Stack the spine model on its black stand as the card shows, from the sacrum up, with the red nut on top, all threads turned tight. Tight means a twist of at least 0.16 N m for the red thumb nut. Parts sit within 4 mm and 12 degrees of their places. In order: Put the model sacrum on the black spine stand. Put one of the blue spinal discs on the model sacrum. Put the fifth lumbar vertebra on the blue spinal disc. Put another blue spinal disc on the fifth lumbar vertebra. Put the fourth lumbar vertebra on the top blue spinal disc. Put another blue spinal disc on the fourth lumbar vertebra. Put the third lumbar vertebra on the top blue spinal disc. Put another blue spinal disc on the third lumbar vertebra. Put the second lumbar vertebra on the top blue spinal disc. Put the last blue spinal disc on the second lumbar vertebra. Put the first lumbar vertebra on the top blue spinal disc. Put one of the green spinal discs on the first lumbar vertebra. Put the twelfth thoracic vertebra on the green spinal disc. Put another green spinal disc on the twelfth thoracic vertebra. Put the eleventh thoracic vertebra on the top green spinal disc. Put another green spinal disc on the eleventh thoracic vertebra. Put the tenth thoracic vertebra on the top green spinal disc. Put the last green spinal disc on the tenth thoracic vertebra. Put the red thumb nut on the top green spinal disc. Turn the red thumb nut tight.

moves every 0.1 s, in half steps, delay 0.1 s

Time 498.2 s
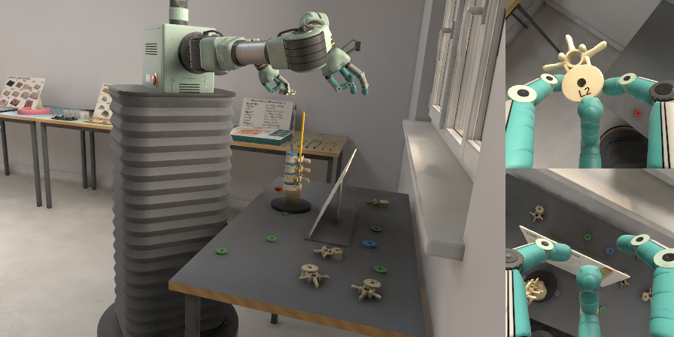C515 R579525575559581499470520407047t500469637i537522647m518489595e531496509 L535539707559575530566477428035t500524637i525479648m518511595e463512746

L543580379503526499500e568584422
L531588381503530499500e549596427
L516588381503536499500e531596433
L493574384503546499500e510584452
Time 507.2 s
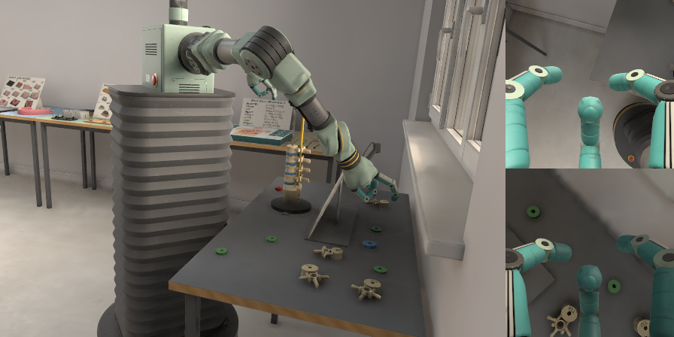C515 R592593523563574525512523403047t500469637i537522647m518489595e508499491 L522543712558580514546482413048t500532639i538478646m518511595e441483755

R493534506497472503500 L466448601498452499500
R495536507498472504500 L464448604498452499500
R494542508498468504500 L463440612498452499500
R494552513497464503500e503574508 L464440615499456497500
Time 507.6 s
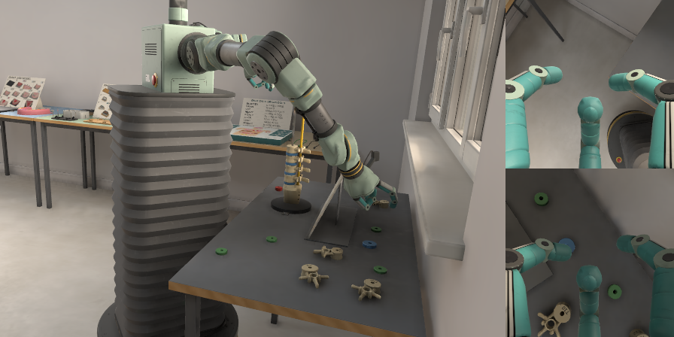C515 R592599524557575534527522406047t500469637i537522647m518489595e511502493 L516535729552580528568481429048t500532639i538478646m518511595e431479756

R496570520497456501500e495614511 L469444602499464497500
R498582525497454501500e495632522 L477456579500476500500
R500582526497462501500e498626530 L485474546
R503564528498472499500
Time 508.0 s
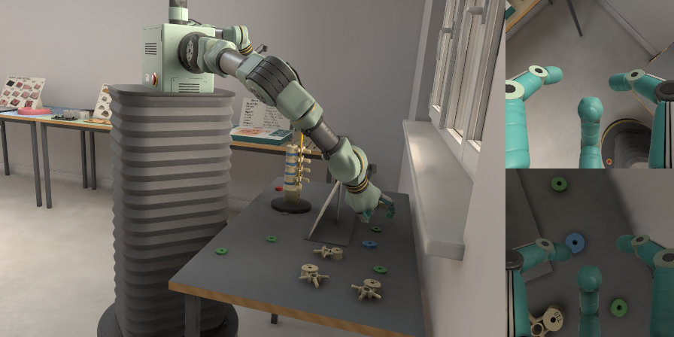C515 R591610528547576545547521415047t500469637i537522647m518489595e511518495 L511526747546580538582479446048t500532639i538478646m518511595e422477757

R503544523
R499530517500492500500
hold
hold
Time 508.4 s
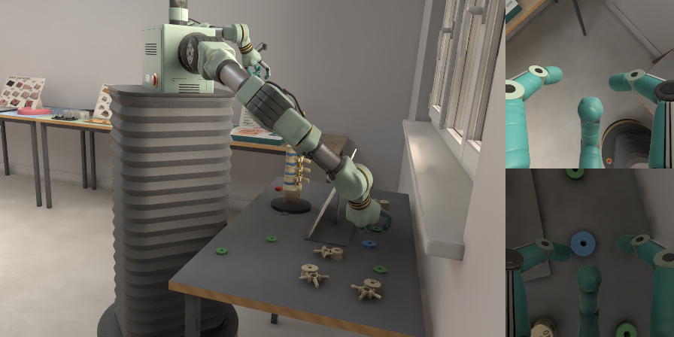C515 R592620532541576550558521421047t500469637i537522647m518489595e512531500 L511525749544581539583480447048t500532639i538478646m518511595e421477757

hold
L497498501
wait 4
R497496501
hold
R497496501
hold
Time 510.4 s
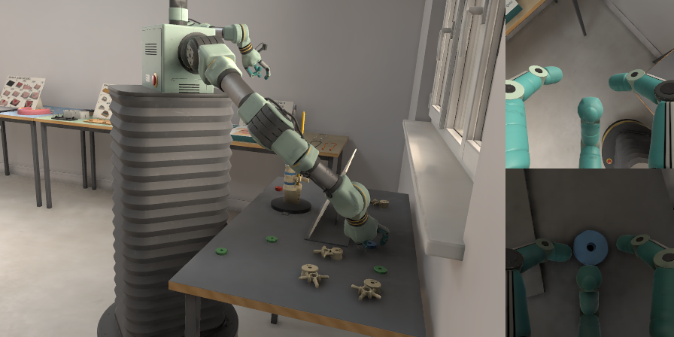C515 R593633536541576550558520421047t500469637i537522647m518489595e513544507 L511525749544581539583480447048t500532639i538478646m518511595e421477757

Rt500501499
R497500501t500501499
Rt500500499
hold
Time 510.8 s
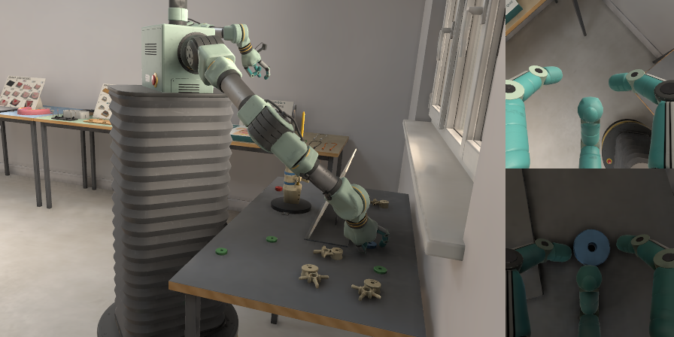C515 R593634536541576550558520421047t500469636i537522647m518489595e513545508 L510525749544580539583480447048t500532639i538478646m518511595e421477757

Rt500500499
Rt500504499i496497500
Rt500508498
Rt500508498i496497500
Ri495498500
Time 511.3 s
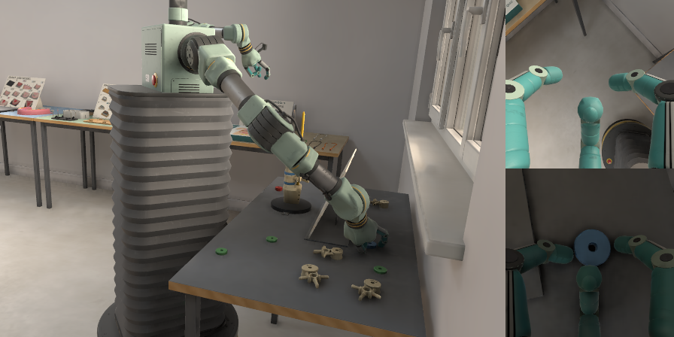C515 R593634536541576550558520421042t500473634i534519647m518489595e513545508 L510525749544580539583480447048t500532639i538478646m518511595e421477757

R498498499i495498500
Ri495498500
Ri496497500
Ri495497500
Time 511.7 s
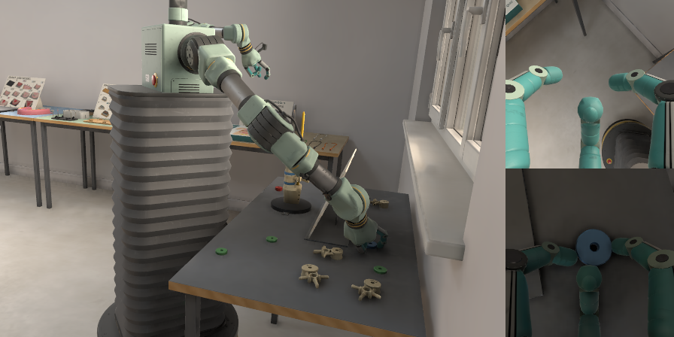C515 R593634536541576550558520421038t500476633i531518647m518489595e513545508 L510525749544580539583480447048t500532639i538478646m518511595e421477757

Ri496497500
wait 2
R497494501
R497490501
R497484501
R500478500i497497499
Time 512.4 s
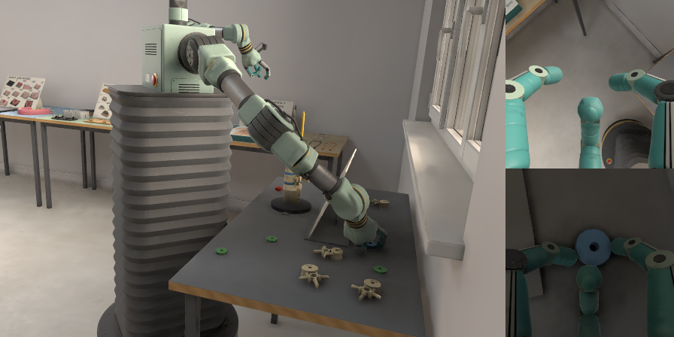C515 R593634536541576550558520421037t500476634i530518648m518489595e513545508 L511525749544580539583480447048t500532639i538478646m518511595e421477757

R498468499i498497499
R498462499
R498450495
R500438489
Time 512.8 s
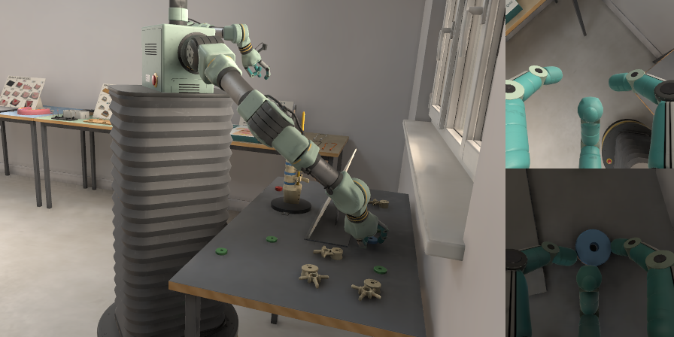C515 R593629536541576550558520421037t500476634i530518648m518489595e513541505 L511525749544580540583480447048t500532639i538478646m518511595e421477757

R509414489500498500500
R519394497
R533376520500496500500
R543370547
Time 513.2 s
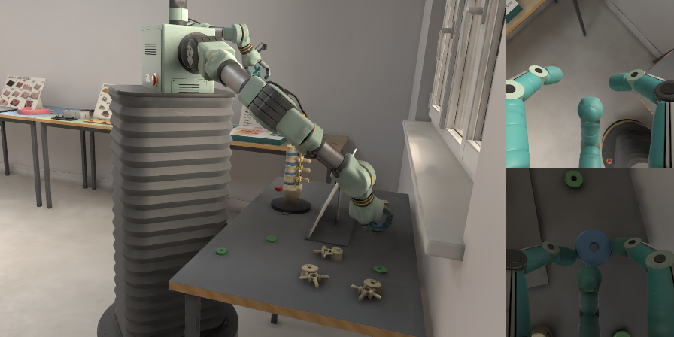C515 R595615534541576550559520422037t500476634i530518648m518489595e513531500 L510525749544580540583480447048t500532639i538478646m518511595e421477757

R551372574
R551378594500500500500
R547388609500504500500
R538394619500508500500
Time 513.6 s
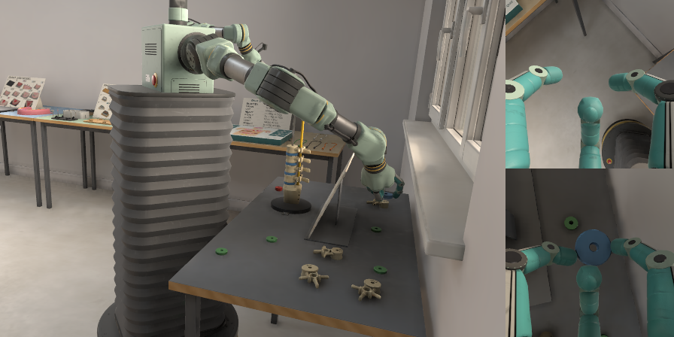C515 R603595546540577550560520422037t500476634i530518648m518489595e517520500 L511525749544580540583480447048t500532639i538478646m518511595e421477757

R525398624500514500500
R513400627500516500500
R500400628500522500500
R487400627500526500500
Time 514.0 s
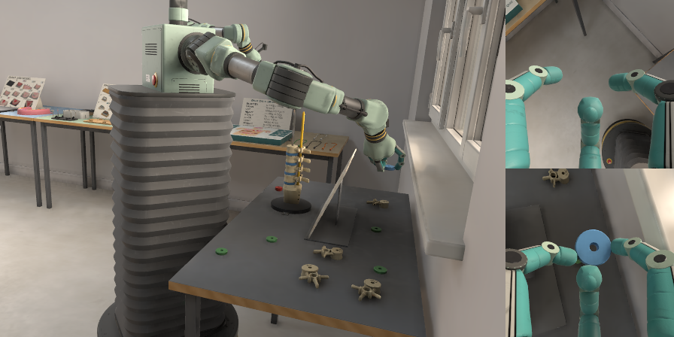C515 R608579567543577547554520418037t500476634i530518648m518489595e523518503 L511525749544581540583480447048t500532639i538478646m518511595e421477757

R472398625500532500500
R458398623500536500500
R441398618501540498500
R429400611501546498500
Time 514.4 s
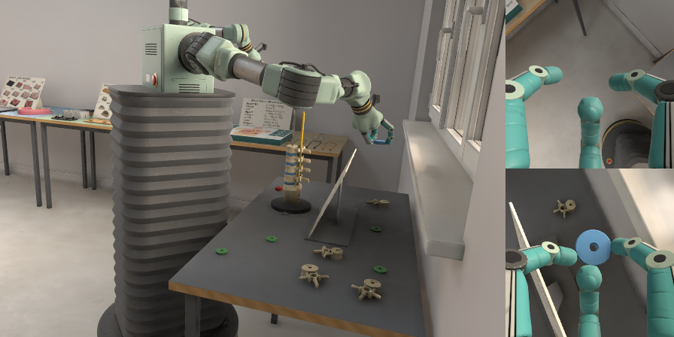C515 R604562588550577539539520410037t500476634i530518648m518489595e529518509 L510525749544580540583480447048t500532639i538478646m518511595e421477757

R415404601501550498500
R409410591500550500500e576476596
R415424572500544500500e571436589
R424440555500538500500e560404578
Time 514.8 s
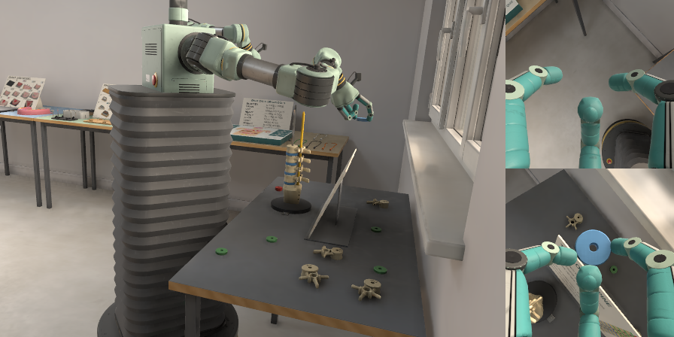C515 R591547605560577524513520403037t500476634i530518648m518489595e539518521 L510525749544580540583480447048t500532639i538478646m518511595e421477757

R433450541500534500500e550386571
R423450539499538502500e545372589
R408444541499546502500e543366618
R387440545499554502500e534348649
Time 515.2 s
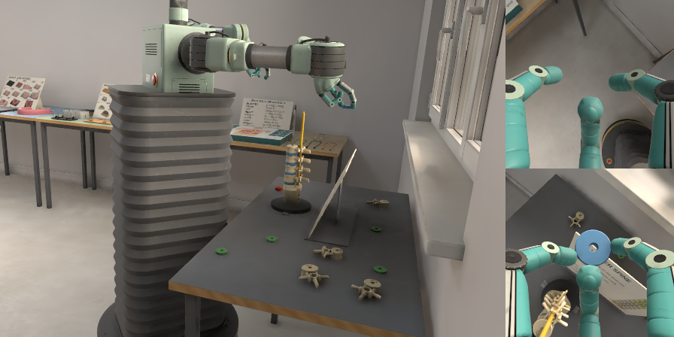C515 R578538612563577511492521403037t500476634i530518648m518489595e548501534 L510525749544580540583480447048t500532639i538478646m518511595e421477757

R372438545500564500500e516342681
R358446542500570500500e495344696
R352458537498574499500e475366700
R351484528497574501500e466406692
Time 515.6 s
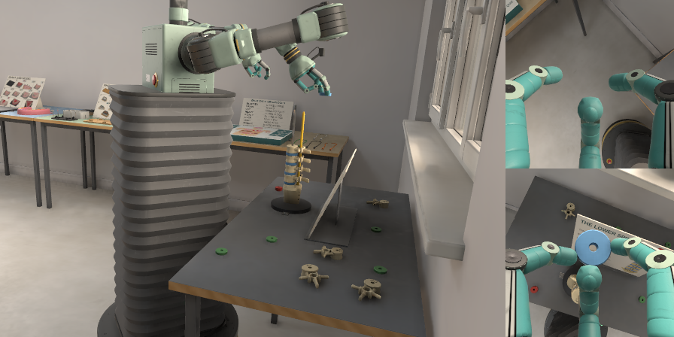C515 R558529619563577489458521412037t500476634i530518648m518489595e552475560 L510525750544581540583480447048t500532639i538478646m518511595e421477757

R357510519499572502500e463454678
R381532510499560502500e474494641
R410544503501544503500e487520601
R442544497501528503500e494528565
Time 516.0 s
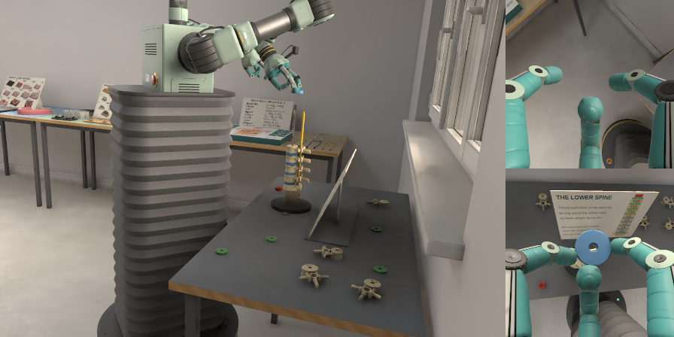C515 R535531622555576465428522434037t500476634i530518648m518489595e547463590 L510525750544580539583480447048t500532639i538478646m518511595e421477757

R465536496501516503500e499524539
R480522496e499516522
R488510497e500508511
hold
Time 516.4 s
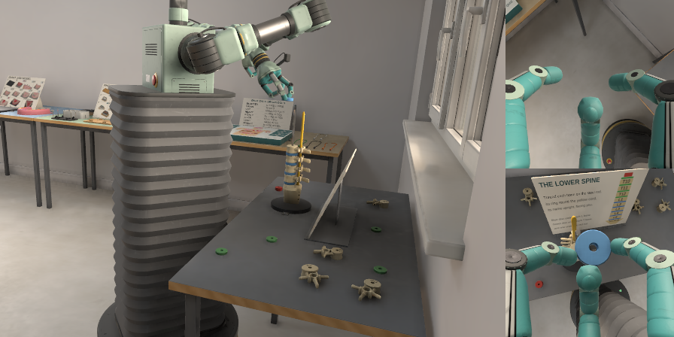C515 R529536622551576460422521441037t500476634i530518648m518489595e546466599 L510525749544581539583480447048t500532639i538478646m518511595e421477757

hold
hold
hold
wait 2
R500500496
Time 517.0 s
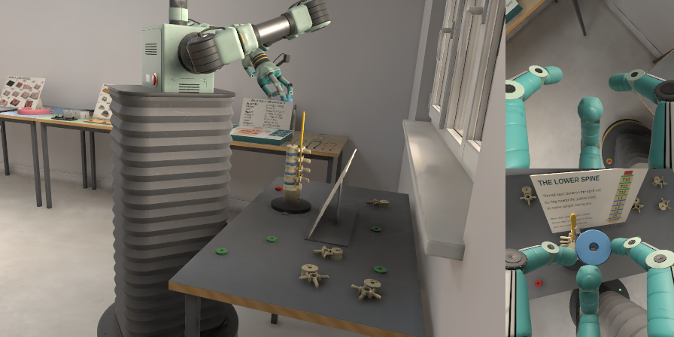C515 R529537622551576460422521441037t500476634i530518648m518489595e546467600 L510525750544581539583480447048t500532639i538478646m518511595e421477757

hold
hold
R498498495
R498498495
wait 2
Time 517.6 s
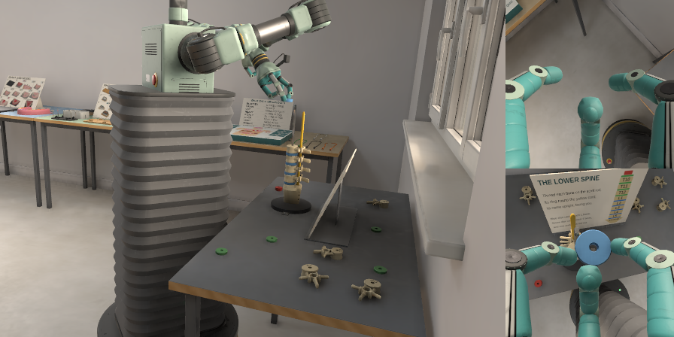C515 R529537621551576460422521441037t500476634i530518648m518489595e546467599 L510525750544581539583480447048t500532639i538478646m518511595e421477757

R520498500
R539498501
R548498501
R539502499
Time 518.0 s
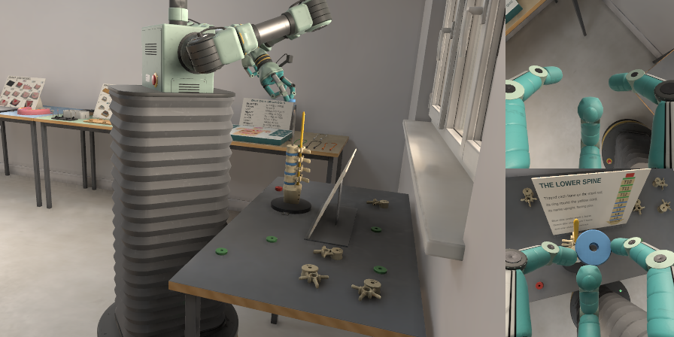C515 R533537622551576460422521441037t500476634i530518648m518489595e546466598 L510525750544581539583480447048t500532639i538478646m518511595e421477757

R524506499500500500500
R512510498
R503512499
R499512497
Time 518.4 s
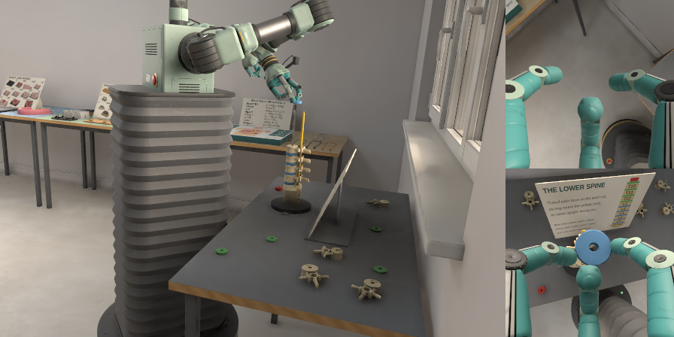C515 R537538622550577460422520441037t500476634i530518648m518489595e547466595 L510525750544581539583480447048t500532639i538478646m518511595e421477757

R497512497
R497514497
R499518497
R499528497
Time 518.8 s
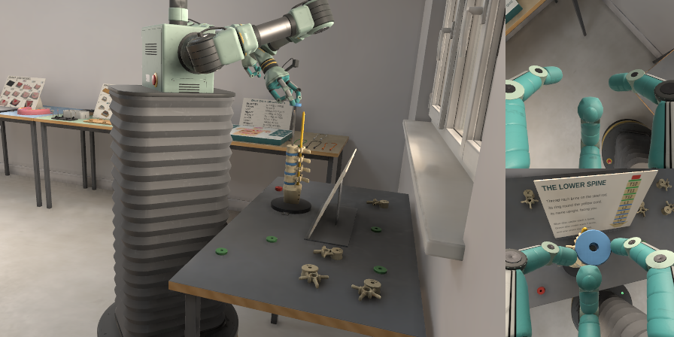C515 R537541622550576460422520441037t500476634i530518648m518489595e548468596 L510525750544581539583480447048t500532639i538478646m518511595e421477757

R500546496
R498568495
R499594497
R497614497
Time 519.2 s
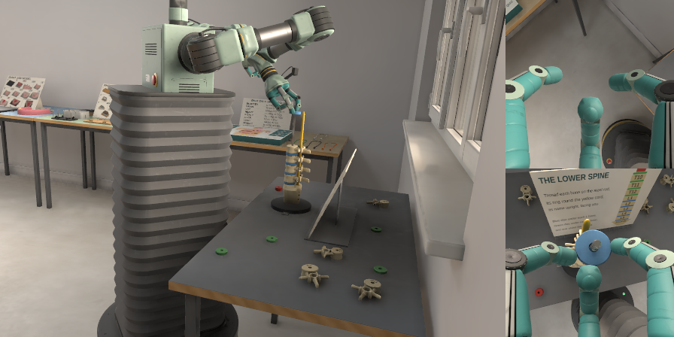C515 R537549622550576460422520441038t500475634i530518648m518489595e549473598 L510525750544580539583480447048t500532639i538478646m518511595e421477757

R497618497
R497608497
R497584497
R497560497
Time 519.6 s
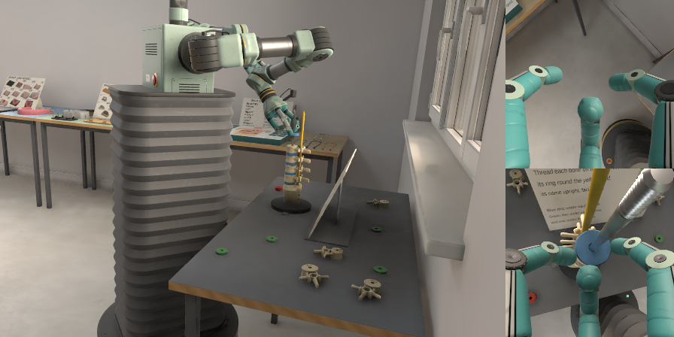C515 R537569622550576459422520441038t500475634i530518648m518489595e551489602 L510525750544581539583480447048t500532639i538478646m518511595e421477757

R497538497
R500524496
hold
R500504496
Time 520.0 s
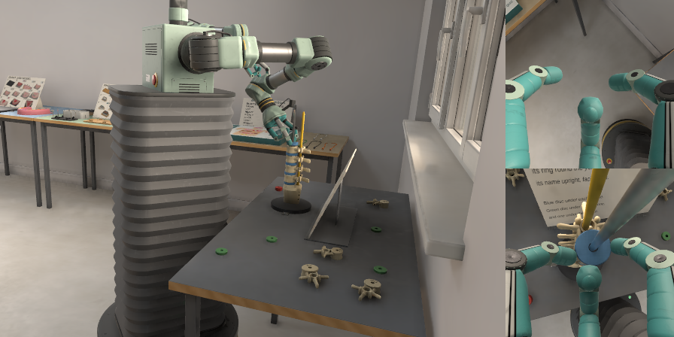C515 R537576622550576460422521441038t500475634i530518648m518489595e551496604 L510525750544581539583480447048t500532639i538478646m518511595e421477757

hold
hold
hold
Rt500492503i504502500
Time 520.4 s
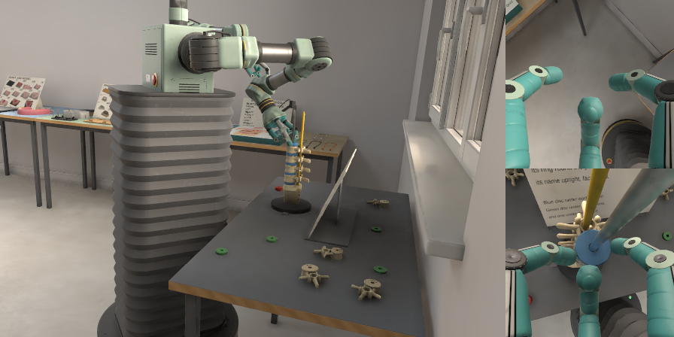C515 R537576622550576460422521441038t500475634i530518648m518489595e551496604 L510525750544581539583480447048t500532639i538478646m518511595e421477757

Ri503502499
Rt500491504i503501499
Rt500496501i503502499
Rt500499501i504502500
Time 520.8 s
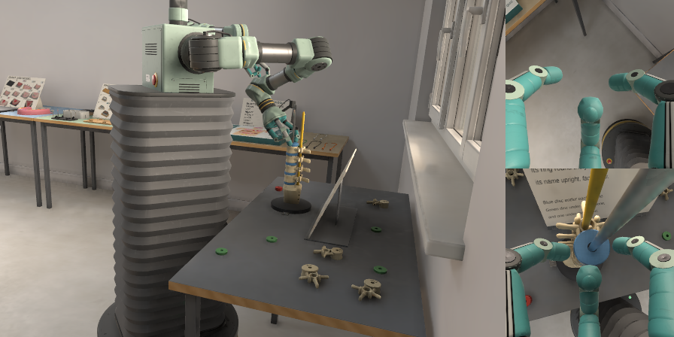C515 R537576622550576460422521441045t500467637i533519647m518489595e551496604 L510525750544581539583480447048t500532639i538478646m518511595e421477757

Rt500501500i505503500
hold
Ri503502500
Rt500501499
hold
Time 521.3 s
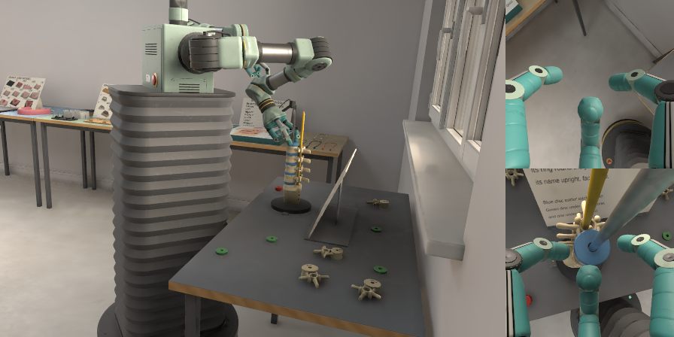C515 R537576622550576460422521441049t500467637i539522647m518489595e551496604 L510525750544581539583480447048t500532639i538478646m518511595e421477757

hold
R481494505
R460490511
R435484524500498500500e474500561
R430478537501494498500e462492577
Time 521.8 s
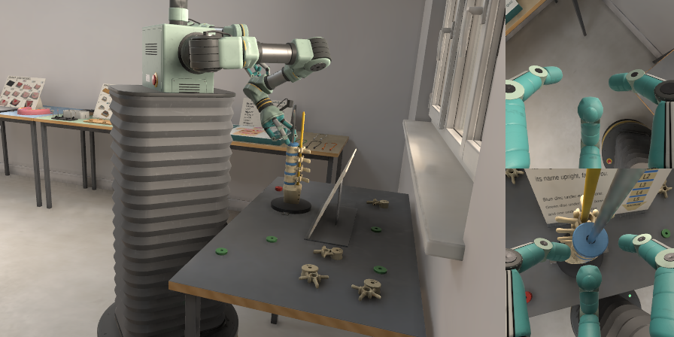C515 R534575623550577460422521441049t500468637i539523647m518489595e551496606 L510525750544581539583480447048t500532639i538478646m518511595e421477757

R467466562500480496500
R518452584501464494500
R570434586500450496500
R598420570501440498500
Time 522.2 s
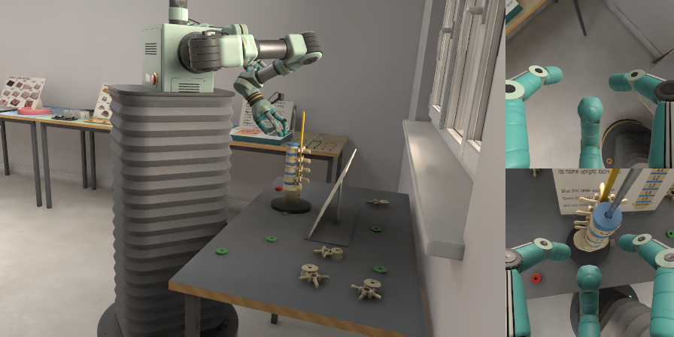C515 R530570635557575467431522432049t500468637i539523647m518489595e545492617 L510525750544580539583480447048t500532639i538478646m518511595e421477757

R612408537504436502500
R616400504504436506500
R614400468503442508500
R609402442501448507500
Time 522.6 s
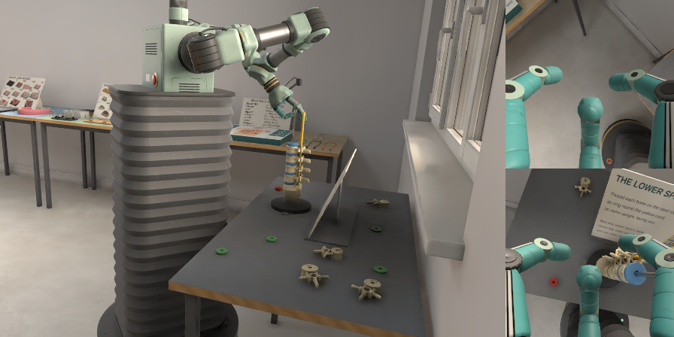C515 R548555642564576489459522412049t500468637i539523647m518489595e547474605 L510525750544581539583480447048t500532639i538478646m518511595e421477757

R606408421499454506500
R600414408499460506500e498484282
R596420398499468506500
R592426391500474504500
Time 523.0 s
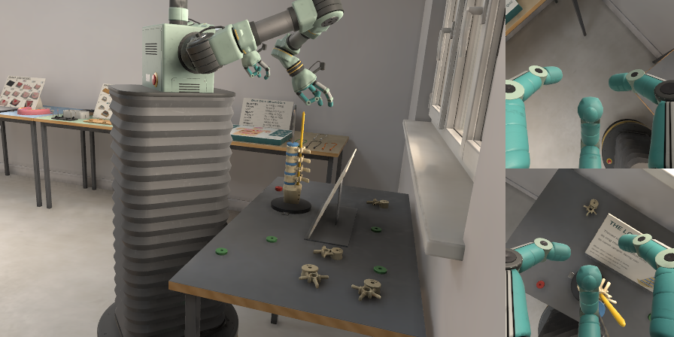C515 R566540630561579506482521404049t500468637i539523647m518489595e549464570 L510525749544580539583480447048t500532639i538478646m518511595e421477757

R587430387501478503500
R582436389499482502500
R566446406500488500500
R550460428500492500500
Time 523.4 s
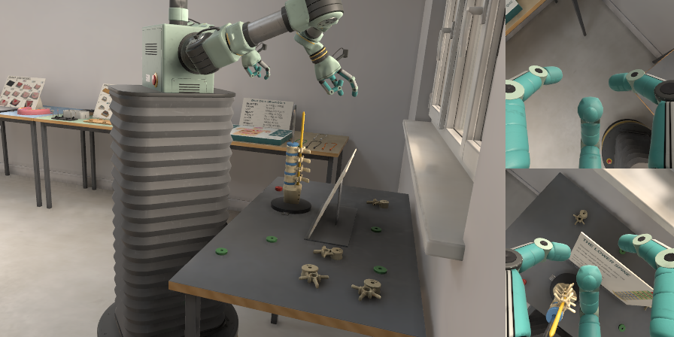C515 R581529612558580513494521402049t500468637i539523647m518489595e543467538 L510525749544580539583480447048t500532639i538478646m518511595e421477757

R529476458
R513488480
hold
hold
